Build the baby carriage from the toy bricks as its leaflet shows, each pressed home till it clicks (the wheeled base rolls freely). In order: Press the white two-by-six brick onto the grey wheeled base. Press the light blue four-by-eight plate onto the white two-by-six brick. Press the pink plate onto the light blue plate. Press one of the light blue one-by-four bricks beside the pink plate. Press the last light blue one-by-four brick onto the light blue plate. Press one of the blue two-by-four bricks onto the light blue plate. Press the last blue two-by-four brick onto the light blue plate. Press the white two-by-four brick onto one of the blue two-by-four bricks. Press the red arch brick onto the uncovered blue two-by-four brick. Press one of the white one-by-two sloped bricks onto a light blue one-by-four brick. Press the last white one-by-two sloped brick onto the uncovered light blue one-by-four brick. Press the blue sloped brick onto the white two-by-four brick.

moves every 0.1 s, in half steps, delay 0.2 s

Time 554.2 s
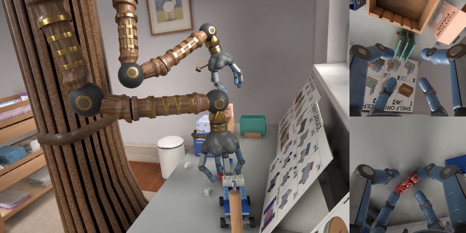C517 R527625461500600500600500510050t500465679i541500680m500534679r460500680e418537452 L560565567532595502434520573080t500550679i550500679m500450679r450500679e441531526

Rt500505500m500495500
Rt500505500m500495500
Rt500505500m500495500
Rt500505500m500495500
Rt500505500m500495500
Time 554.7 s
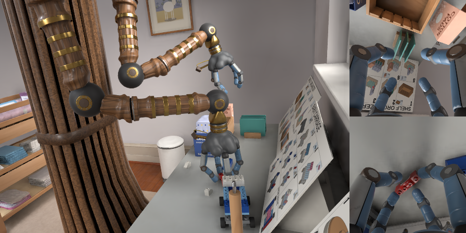C517 R527625461500600500600500510034t500473679i541500679m500526679r459500679e418537452 L560565567532595502434520573080t500550679i550500679m500450679r450500679e441531526

Rt500505500m500495500
Rt500505500m500495500
Rt500505500m500494500
Rt500505500m500494500
Rt500506500m500494500
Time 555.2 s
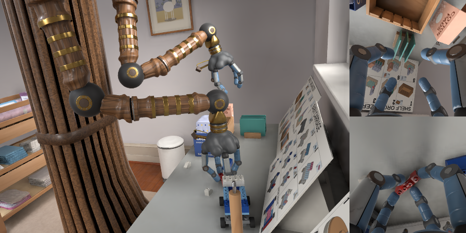C517 R527625461500600500600500510018t500481679i541500679m500519679r459500679e418537452 L560565567532595502434520573080t500550679i550500679m500450679r450500679e441531526

Rt500500499
Rt500507495i490500496m500489493r511500496
Rt500514491i480500492m500480486r521500492
Rt500519489i474500489m500474482r527500488
hold
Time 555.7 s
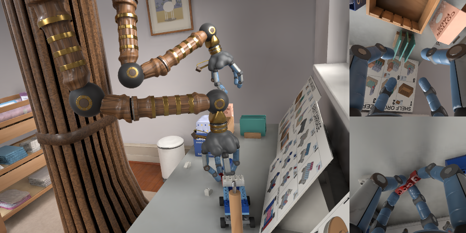C517 R527625461500600500600500510011t500484678i540500678m500514679r461500678e418537452 L560565567532595502434520573080t500550679i550500679m500450679r450500679e441531526

Rt500517490
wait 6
R496484500499498498500
R496462495500492496500
R496442486498478490500
R495430474495464485500
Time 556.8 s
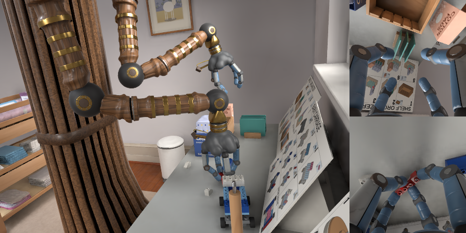C517 R527622461501600500599499511009t500485678i539501678m500514679r462500678e416537452 L560565567531595502434520573080t500550679i550500679m500450679r450500679e441531526

R495420454494454481500
R495416439490448478500
R493422426488442479500
R494436413484440483500
R495454401482440493500
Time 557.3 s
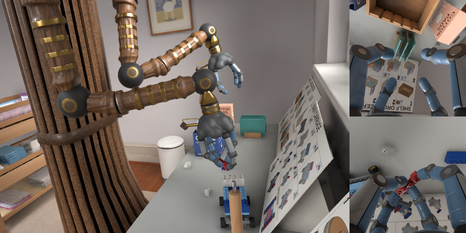C517 R527601449518598498586485548009t500485678i539501678m500514679r462500678e402538458 L560565567532595502434520573080t500550679i550500679m500450679r450500679e441531526

R497474394483438501500
R499494389486440513500
R499510391489444520500
R501522403494450525500
R499528419498456525500
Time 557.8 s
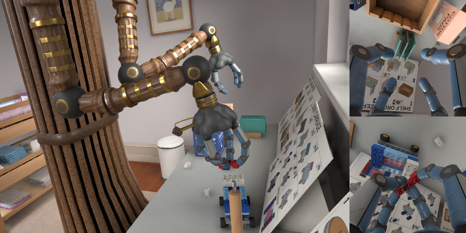C517 R527592420519598497546494589009t500485678i539501678m500514679r462500678e409538452 L560565567532595502434520573080t500550679i550500679m500450679r450500679e441531526

R499526439500468520500i475498489
R496520458501478513500
R496514476501486508500
R497508488500492504500
hold
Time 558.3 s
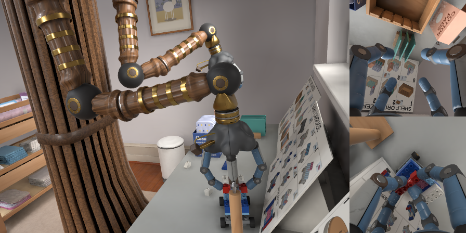C517 R526598402502600501515499599009t500485678i539500678m500514679r462500678e421536441 L560565566532595502434520573080t500550679i550500679m500450679r450500679e441531526

hold
hold
hold
R498518501
R498532501502502499500
R499532503
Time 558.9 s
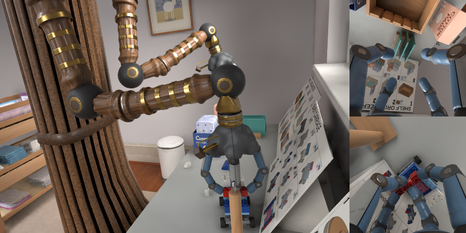C517 R526599401500600500513500599009t500485678i539500678m500514679r462500678e422536440 L560565567532595502434520573080t500550679i550500679m500450679r450500679e441531526

R499524503
R499516503
R496510502i476500489m501474482
R496508502
R496510502
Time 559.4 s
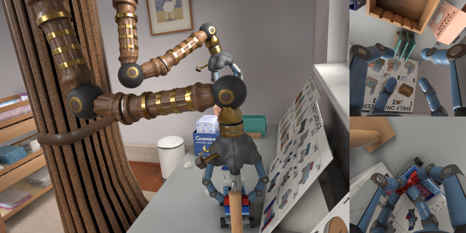C517 R527605401500600501514499599009t500485678i539500678m500514679r462500678e422536440 L560565567532595502434520573080t500550679i550500679m500450679r450500679e441531526

R497516503
R497520503
hold
hold
R496510502
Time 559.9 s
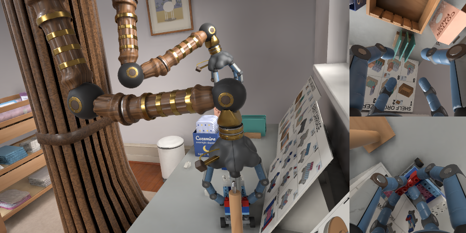C517 R526607401501600501514499599009t500485678i539500677m500514678r462500678e422535440 L560565567532595502434520573080t500550679i550500679m500450679r450500679e441531526

R496504502
hold
hold
hold
R497502503t500512493i481500493m500480488r519499492
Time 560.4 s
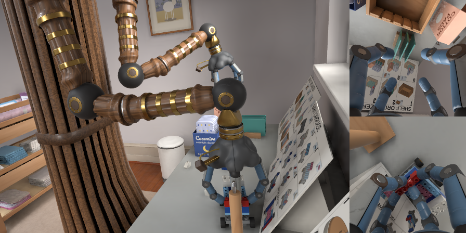C517 R526607401500600501514499599009t500485678i539500677m500514678r462500678e422536440 L560565566532595502434520573080t500550679i550500679m500450679r450500679e441531526

R497500503t500504498i493500498m500493496r507500498
R498498501t500499500i501500500m500501500r499500500
R498494501t500499500
R496480506t500499499i501500499m500501499r499500499
R491470515501502497500t500498499i502500499m500502499r498500499
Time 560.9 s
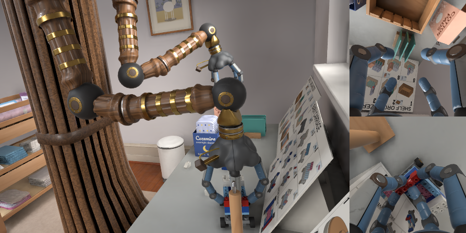C517 R526606401500600501514499599013t500483679i541500678m500516679r460500679e422536440 L560565566532595502434520573080t500550679i550500679m500450679r450500679e441531526

R482474543499508494500t500493500i506500500m500507500r495500500
R471484572500514489500t500480500i512500501m500519500r488500501
R462490596498516486500t500477501i516500501m500525501r484500501
R456494607499518483500t500480501i516500501m500523501r484500501
R453498615501518482500i510500500r491500500
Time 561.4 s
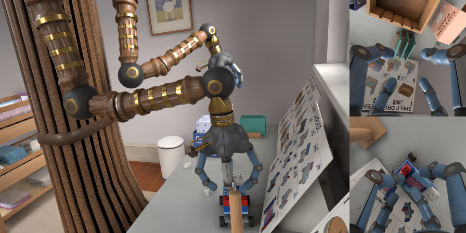C517 R522599412507600500522498598040t500468678i549500678m500528678r451500678e410538451 L560565566531595502434520573080t500550679i550500679m500450679r450500679e441531526

R453502615503516481500i503500500m500507500r498500500
R455506614506516484500i498500500r502500500
R454510613510516487500i496500501r504500500e470494531
R457512605510516489500i496500501r504500500
R460514597509514491500i496500500r505500500
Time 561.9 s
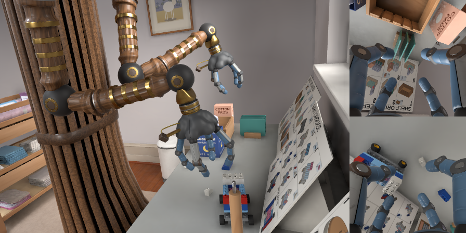C517 R511597442523597500537491593074t500453679i560500679m500546679r442500679e385536469 L560565567532595502434520573080t500550679i550500679m500450679r450500679e441531526

R463516593511512495500i496500500r505500500e499502487
R464520591514512498500i495500500r505500500e505506478
R464522591514512498500i495500500r504500500e510506478
R462524591513512501500i495500500r504500500e514508476
R460526592513512501500i495500500r504500500e518508481
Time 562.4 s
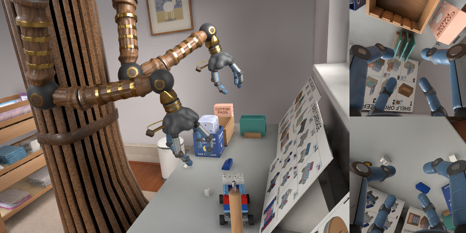C517 R502601468528596507548480585074t500453679i553500679m500547679r449500679e370532475 L560565567532595502434520573080t500550679i550500679m500450679r450500679e441531526

R464526586513512501500i496500500
R467526578512510501500e529512487
R476520559509508500500e536516482
R482514539507506501500e541516484
R489508520
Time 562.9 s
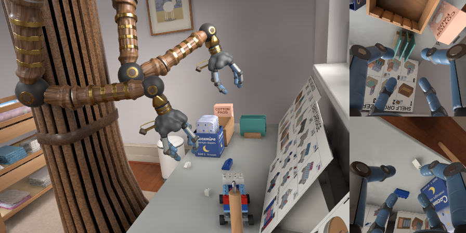C517 R493607491528595514558472577074t500453679i547500679m500547679r453500679e363530475 L560565567532595502434520573080t500550679i550500679m500450679r450500679e441531526

hold
R496504502
hold
Rt500503500i497500500m500498500r502500500 L500500500
Rt500509500i492500500m500492500r508500500 L504502514e535524574
R497504503498500501500i492500500m500492500r508500500 L511504530e538532606
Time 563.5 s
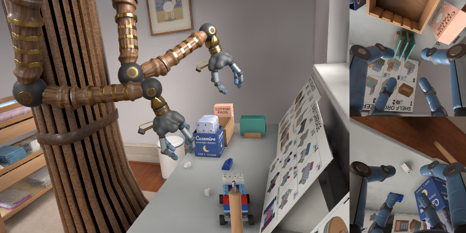C517 R491608495528595516559470575074t500453679i547500679m500547679r453500679e362530475 L560565567532595502434520573080t500550679i550500679m500450679r450500679e441531526

R503512507493500510500t500508497i489500496m500489496r511500496 L520510550502500499500e543534625
R512524512489500520500t500502500i498500500m500498500r501500500 L525518566504500498500e545532635
R519536513485500526500t500503500i497500501m500497501r503500501 L532524576505500498500e549528638
R519544513484500529500r501500502 L536528585505498498500
R516548511487500525500t500503499i496500499m500496499r503500499 L535530589505498498500
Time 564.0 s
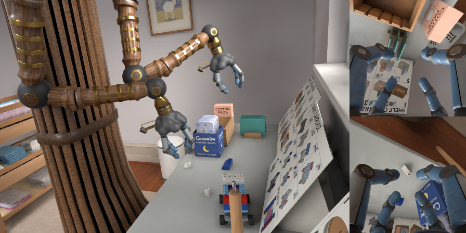C517 R493612496518598510562481576054t500463678i537500678m500537678r463500678e374534471 L565568579531595505434518573080t500550679i550500679m500450679r450500679e445536544

R510548507489498520500t500513495i482500492m500482492r517500492 L533530588507500497500
R502542504494498511500t500500501i499500500m500499500r501500500 L527524580507500497500
R498534501t500496502i504500502m500505502 L522516569505500498500
R496524500 L516510550
R496514500 L510504533
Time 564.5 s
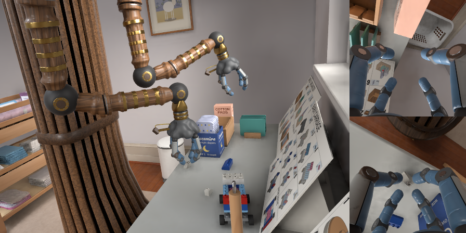C517 R496623498500600499563500578039t500470678i529500677m500529676r471500676e392538465 L575576602532594512433514573080t500550679i550500679m500450679r450500679e453538561

Rm500501501 L503502516
R498504501
hold
R496502502500500500500
L497500497500500500500
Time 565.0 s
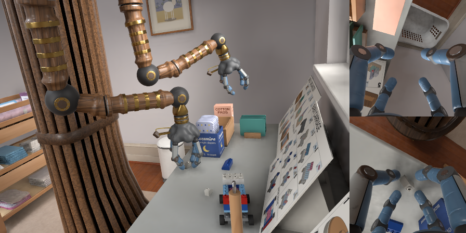C517 R496626498500600500563500578050t500466679i534500679m500535679r466500678e393538465 L577577609532594512433513573080t500550679i550500679m500450679r450500679e454538566

hold
Ri493500501r507500501
L496502500
Ri493500501r507500501
Ri493500500r507500500
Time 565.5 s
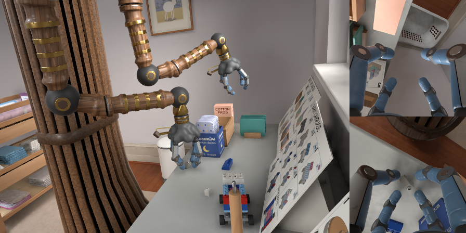C517 R496626498500600500563500577050t500466679i531500679m500535679r469500679e393538465 L577577609532594513433513573080t500550679i550500679m500450679r450500679e454538566

Ri493500500r507500500
Ri493500500r507500500
Ri492500500r507500500
Ri491500498r509500498
Ri489500496r510500497
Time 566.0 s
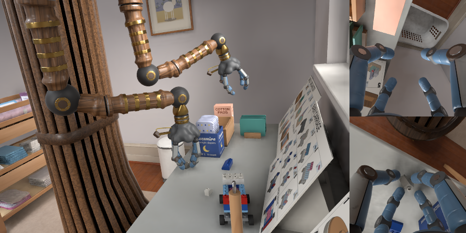C517 R496626498500600500563500577050t500466679i521500680m500535679r479500680e393538465 L577577609532594513433513573080t500550679i550500679m500450679r450500679e454538566

Ri488500495r511500496
Ri488500495r512500495
Rr513500494
Ri488500494r512500494
hold
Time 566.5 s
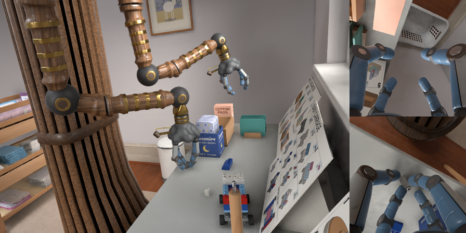C517 R496626498500600500563500577049t500466679i515500680m500535679r485500680e393538465 L577577609532594513433513573080t500550679i550500679m500450679r450500679e454538566

hold
R496502500
R495502498
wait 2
R497488499
R499474492501498497500
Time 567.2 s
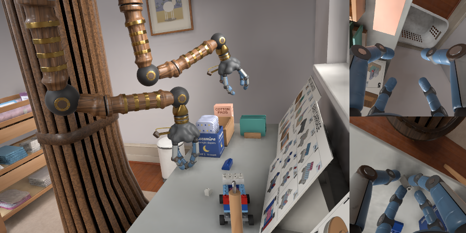C517 R496626497500600500563500577049t500466679i515500680m500535679r485500680e393538465 L577577609532594513433513573080t500550679i550500679m500450679r450500679e454538566

R508466470502494495500
R520464447502488490500
R529462432502484486500
R534458424502484484500
R537456420502484484500
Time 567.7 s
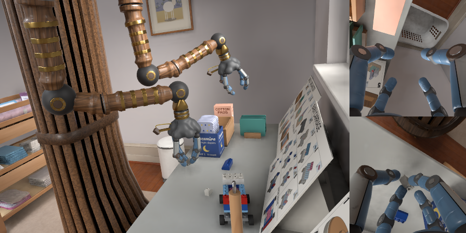C517 R500617489506600501558496581049t500466679i515500680m500535679r485500680e387537467 L577577609532594513433513573080t500550679i550500679m500450679r450500679e454538566

R538458417499484483500
R539458417496484486500
R540458418495484489500
R542460418494484492500
R543462415494484496500
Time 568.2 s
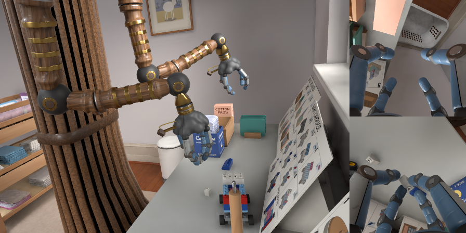C517 R511604466519598503544489589049t500466679i515500680m500535679r485500680e388537466 L577577609532594513433513573080t500550679i550500679m500450679r450500679e454538566

R543466415495484502500
R545472414493484508500
R546484412493484514500
R546496412495484518500
R543510419497484517500
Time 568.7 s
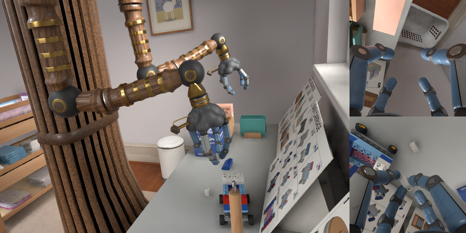C517 R524595443517598500529494596049t500466679i515500680m500535679r485500680e405538456 L577577609532594513433513573080t500550679i550500679m500450679r450500679e454538566

R536520429498486516500
R526520445499490513500
R518516461500494509500
R510512478500496504500
R504508489
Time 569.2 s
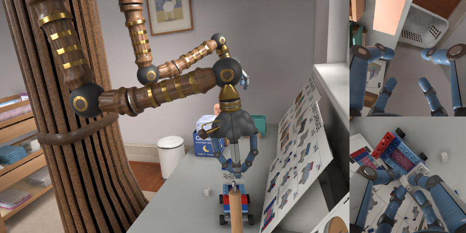C517 R534598423502600500518500598049t500466679i515500680m500535679r485500680e424535443 L577577609532594513433513573080t500550679i550500679m500450679r450500679e454538566

R498506496500498500500
hold
hold
hold
hold
Rm500508499
